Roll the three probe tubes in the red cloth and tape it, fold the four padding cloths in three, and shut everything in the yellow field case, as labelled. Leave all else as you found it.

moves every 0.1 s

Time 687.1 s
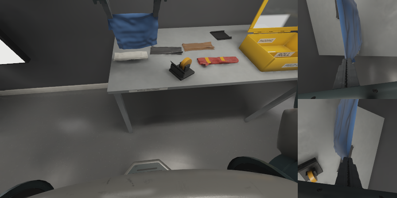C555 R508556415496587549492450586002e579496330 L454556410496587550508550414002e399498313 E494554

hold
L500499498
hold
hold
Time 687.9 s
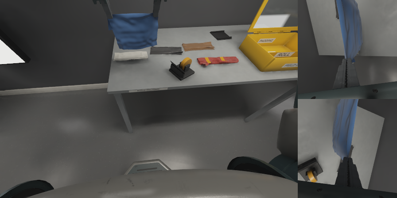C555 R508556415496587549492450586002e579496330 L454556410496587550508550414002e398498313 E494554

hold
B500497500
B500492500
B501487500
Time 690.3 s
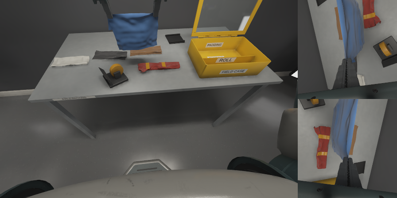C555 R508556415496587549492450586002e580496330 L454556410496587550508550414002e399498313 E494554

B503421500
B503421499
B504420500
B504421500
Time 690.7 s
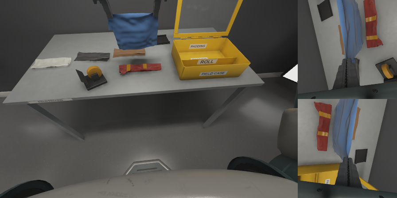C555 R508556415496587550492450586002e575496329 L454556410496587550508550414002e395498313 E494554

B504422500
B503423499
B503424500
B503426500
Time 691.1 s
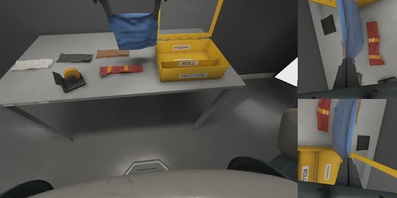C555 R508556415496587549492450586002e575496329 L454556410496587550508550414002e395498313 E494554

B504428500
B504430500
B503433500
B503436500
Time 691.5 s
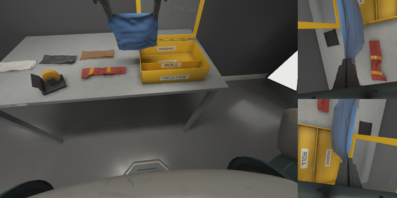C555 R508556415495587549492450587002e576496329 L454556410496587550508550414002e395498313 E494554

B503439500
B503442500
B502446500
B502450500
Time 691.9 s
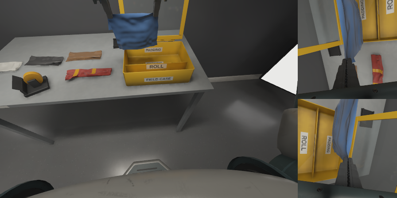C555 R508556415495587549492450586002e576496329 L454556410496587550508550414002e396498313 E494554

B502454500
B502458500
B502463500
B501467500
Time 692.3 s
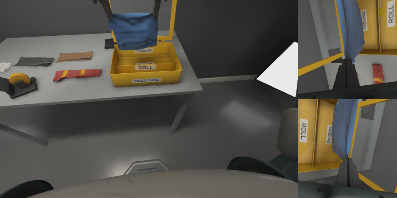C555 R508556415495587549492450586002e579496330 L454556410496587550508550414002e398498313 E494554

B501472499
B501477500
B501482500
B500486500
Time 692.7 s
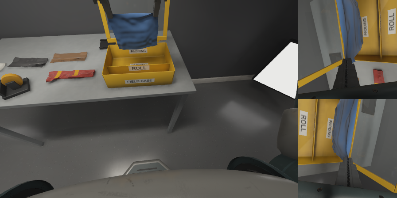C555 R508556415495587549492450586002e578496330 L454556410496587550508550414002e397498313 E494554

B500491500
hold
hold
hold
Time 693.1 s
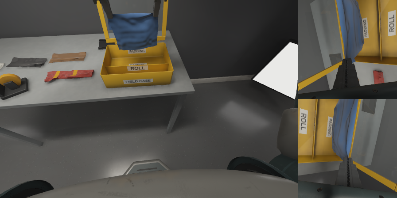C555 R508556415495587549492450586002e579496330 L454556410496587550508550414002e398498313 E494554

hold
hold
hold
hold
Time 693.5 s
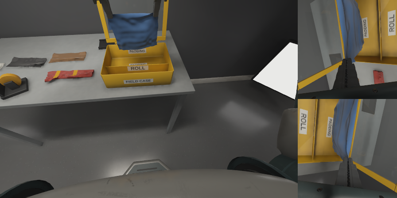C555 R508556415496587549492450586002e579496330 L454556410496587550508550414002e399498313 E494554

hold
hold
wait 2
R500502497 L500502497
R501506495 L501506496
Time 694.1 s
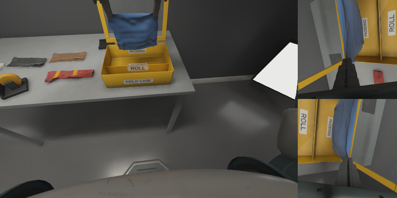C555 R508556415496587549492450586002e579496330 L454556410496587550508550414002e399498313 E494554

R501514492 L501514493
R502521489 L502521490499500500500
R502529486499501500500 L502529488
R503534485 L502534487499501500500
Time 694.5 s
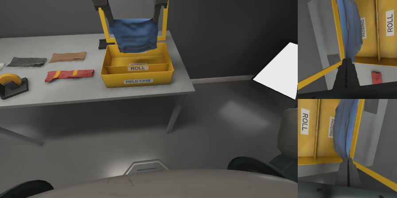C555 R509562413496587550492450586002e581497330 L454562408496587549508550413002e397500314 E494554

R502538485 L502538487499501500500
R502539486499501500500 L501540487
R501541488 L502542488499501500500
R501542489499500500500e500516508 L501542489499500500500e497516507
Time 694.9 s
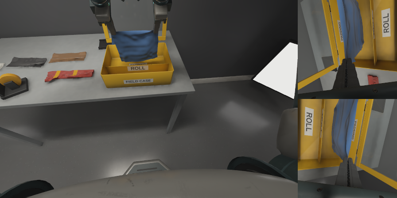C555 R509573409496587549493451587002e583501332 L455573405496587549507549413002e394504315 E494554

R501542491499500500500e499517509 L501542491498500500500
R501542493498500500500e498519510 L501541494
R500539500498500500500e495522512 L500538500498500500500
R499536508497500500500e491523513 L499536508497500500500
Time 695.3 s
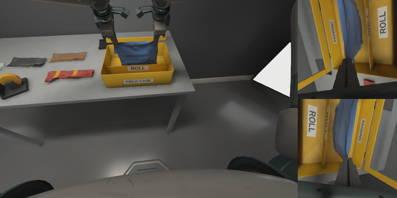C555 R509587407497588547493453588002e583506334 L455588403496588547507547412002e394509317 E494554

R498533518496500500500 L498532518496500500500
R498530526496500500500 L498530526496500499500
R497528530496500500500 L497528530496500499500
R497527531496500500500 L497527531496500499500
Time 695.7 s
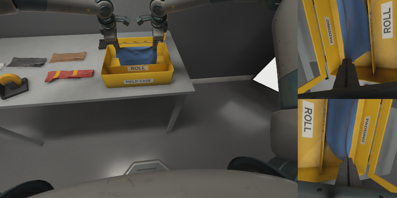C555 R509598414497590543493457590002e579514339 L454598409497591542507543410002e398516322 E494554

R497526530496500500500 L497526530495500500500
R497526530495500500500 L497526530495500500500
R497526530495500500500 L497526530496500500500
R497526530496500499500 L497527530496500500500
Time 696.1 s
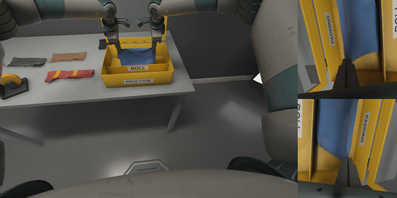C555 R508606423497593537493463593002e572523343 L453606419497593537507537407002e405526327 E494554

R497525528496500499500 L497525528497500500500
R497522524 L497522524497500500500
R498517518498500500500 L497516518498500500500
R499511512499500500500 L499511512
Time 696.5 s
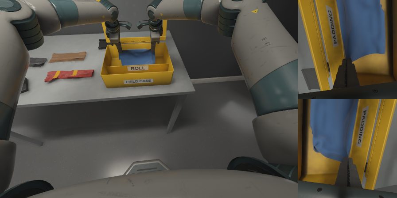C555 R507614432498594533493467594002e564532345 L453614427497594533507533406002e413534331 E494554

R500505506
L500501502500500500500
R501500500
hold
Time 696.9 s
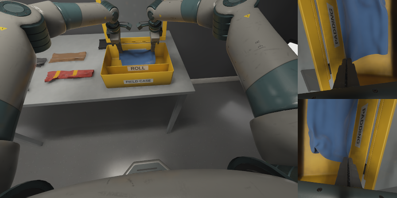C555 R507615434497594533493467594002e562535346 L452615429497594533507533406002e415537332 E494554

hold
R500499499
hold
R500498498
R500495497 L500495497
R501491496 L500491496501500500500
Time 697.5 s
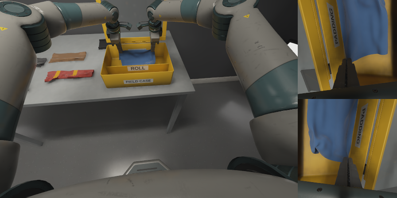C555 R507616434497594533493467594002e562535346 L452615429497595533507533406002e415537332 E494554

R501483493501500500500 L501483493502500500500
R501475489502500500500 L501476490503500500500
R502469486503500500500 L501469487503500500500
R502466484504500501500 L502466484503500500500
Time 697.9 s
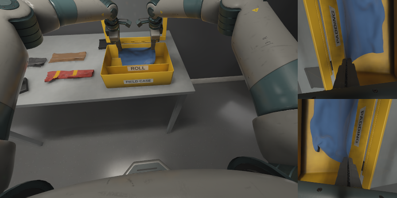C555 R507609431498594535493465593002e565530345 L453610427497594535507535407002e411532331 E494554

R502467483503500501500 L502466483503500500500
R502469484503500501500 L502469483503500500500
R501475486502500500500e507481494 L501474486
R501481489502500500500 L501481489502500500500
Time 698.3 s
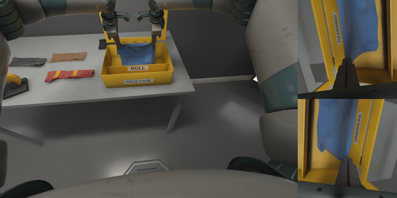C555 R507600427497592538493462592002e570522343 L453600423497592538507538408002e406524328 E494554

R501488493
hold
L500497498
hold
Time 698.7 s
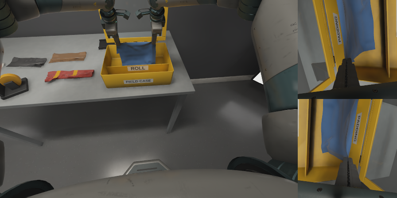C555 R508597426497592539493461592002e571519342 L453598421497592539507539408002e405522327 E494554

hold
hold
hold
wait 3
R500500501 L500500501
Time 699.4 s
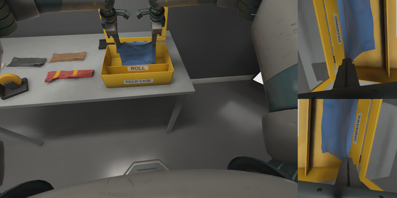C555 R508597426497592539493461592002e571519342 L453597421497592539507539408002e405522327 E494554

R499501504 L499501504499500500500
R499504509499500500500 L499505509
R498508514498500500500 L498509514498500500500
R499515517 L499515516498500500500
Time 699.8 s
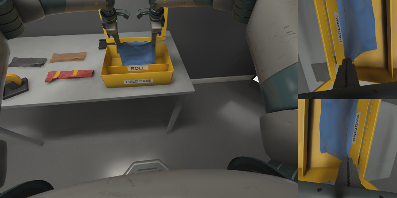C555 R507599429497593538493462592002e569521343 L453599425497593537507538408002e407524328 E494554

R499521517498500500500 L500521517497500500500
R500526513498500499500 L500525514
R501529509497500499500 L501529509498500500500
R502531504 L501531504499500500500
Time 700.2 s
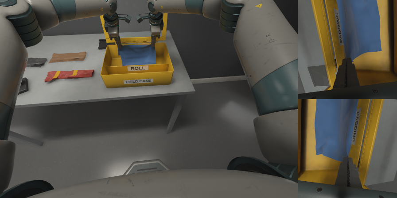C555 R507606433497594535493465593002e564528345 L453606429497594535507535407002e412531331 E494554

R502532499499500500500 L502532499e510520506
R504528492501500500500 L503528492501500500500
R505523486503500501500 L505522485502500500500
R505516478504500501500 L505516478504500501500
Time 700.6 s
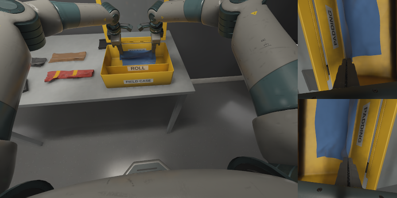C555 R508616431497593536493464593002e565533345 L454616427497593536507536407002e413534331 E494554

R505511473505500501500 L505511473505500500500
R506509470506500500500 L505510470506500500500
R505509469506500500500 L505510469506500500500
R504511469506500501500e516490496 L504511469506500500500
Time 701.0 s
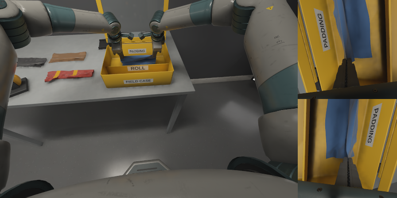C555 R510619423497591542493458590002e573529344 L455620419497591542507542410002e405531329 E494554

R504512470506500501500 L504512470506500500500
R503516471506500501500 L503515471506500500500
R503518474505500501500 L504517475505501500500
R502520480504500500500 L502520480504500501500
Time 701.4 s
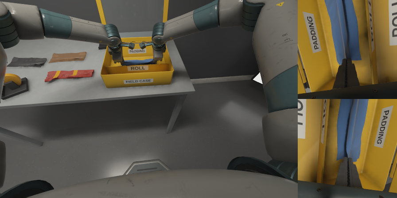C555 R510624416496588547493453588002e578526343 L456624411497588547507547412002e400530327 E494554

R502521485503500500500e505518503 L502521486503500501500
R501518491e505520503 L501518491
R500513494e506522503 L501513494502500500500
R500507497 L501507496
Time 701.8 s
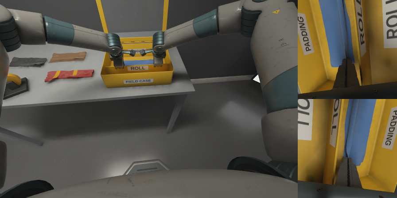C555 R511630412496587549493451587002e580531343 L456630408496587549507550413002e399532327 E494554

R500503498501500500500
L500501498
hold
hold
hold
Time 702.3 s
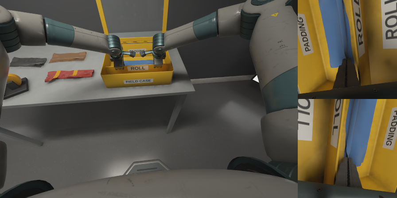C555 R511631412496586550493450586002e581533344 L457630408496586550507550414002e399533327 E494554

R500499500500500500510 L499500500500500500510
R500498502500500500512 L499499502500500500513
R500497503 L499499501
R500497501 L499498501
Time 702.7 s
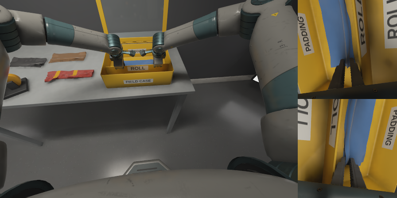C555 R511630413496587550493450587014e580533343 L456630408496587550507550414015e399533327 E494554

R500496499 L500496499
R500494496501500500503 L500494496
R501489491 L501489491e499492498
R501484487 L502484487500500500504e498489497
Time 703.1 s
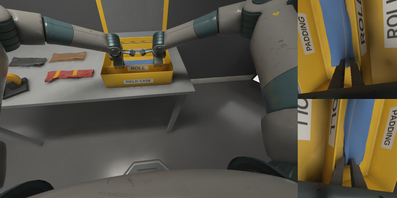C555 R511630413497587550493450586017e581532343 L456629408496587550507550414015e399532327 E494554

R501479484499500500500 L502479486499500500500e498485496
R501475485498500500504 L502476484498500500500e498485496
R501473486497500500500 L502474486497500500503e498484495
R501474488496500500500 L501474489496500500500
